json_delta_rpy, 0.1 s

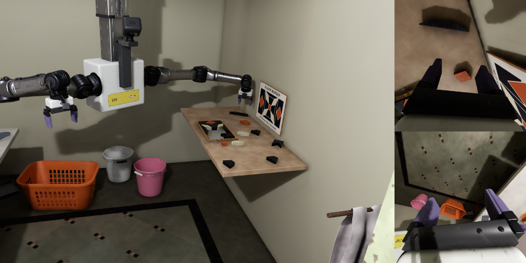R 377 -492 1130, 0 0 -100, 0 -100 0, 94. L 345 853 954, -11 25 -96, 91 41 0, 71. Base. Camera 1623 -1000 1636, -63 67 -39, 71 70 6

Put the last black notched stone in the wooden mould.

{"base": {"forward": 24.2, "left": -13.9, "turn_left": -0.3}}
